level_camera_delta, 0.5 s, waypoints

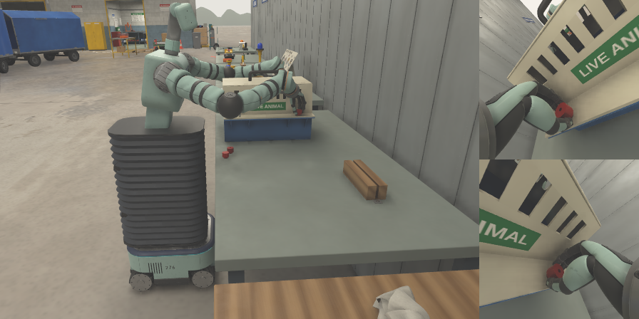R 252 362 1479, 15 98 16, 64 -22 73, 21, tips 12 22 104, 18 55 105, 3 55 105. L 238 363 1816, 8 97 -22, -37 23 90, 21, tips 14 -22 104, 18 -56 106, 4 -54 105. Base. Camera 507, -1 37 93, 100 2 0

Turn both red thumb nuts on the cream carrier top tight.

R500499501502559499485t503513497i499490497m500493498 L501501500500561499486t500487496i499515496m500505498 B500500500
